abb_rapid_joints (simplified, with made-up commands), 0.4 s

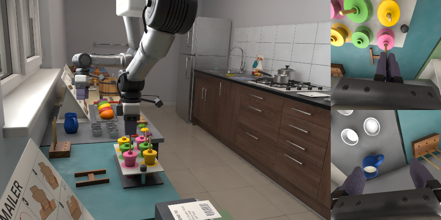R joints -20 18 -19 117 17 -87 35, 244 -183 985, 1 15 -99, 18 97 15, 94. L joints 4 64 -84 121 11 -58 76, 99 305 961, 0 0 -100, 10 100 0, 5. Torso joints 666. Base. Camera 265 1199 1262, -30 -92 -24, -95 30 4
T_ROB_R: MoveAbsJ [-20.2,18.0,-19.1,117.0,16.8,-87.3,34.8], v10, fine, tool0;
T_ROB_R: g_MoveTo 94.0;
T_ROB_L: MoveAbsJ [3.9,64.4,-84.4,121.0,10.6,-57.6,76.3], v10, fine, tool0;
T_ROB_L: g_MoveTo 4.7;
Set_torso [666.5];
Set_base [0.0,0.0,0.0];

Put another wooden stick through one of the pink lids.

T_ROB_L: MoveAbsJ [3.1,60.1,-84.1,112.8,10.2,-53.7,75.5], v150, fine, tool0;
T_ROB_L: g_MoveTo 18.7;
